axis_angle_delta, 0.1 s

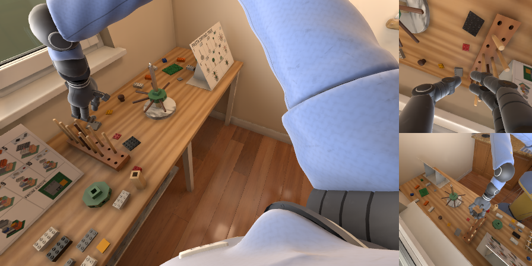R 773 150 214, 37 19 -91, -78 60 -19, 18, tips 0 -21 177, 15 20 178, -15 19 178. Base. Camera 127 -34 688, 59 -26 -76, -40 -91 0

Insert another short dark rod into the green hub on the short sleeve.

position: -0.5 3.8 1.6; rotation: 0.72 0.62 -0.31 15.3; gripper: 1.7; thumb: 0.0 0.0 0.0; index: 0.0 0.0 0.0; middle: 0.0 0.0 0.0
base: 0.0 0.0 0.0
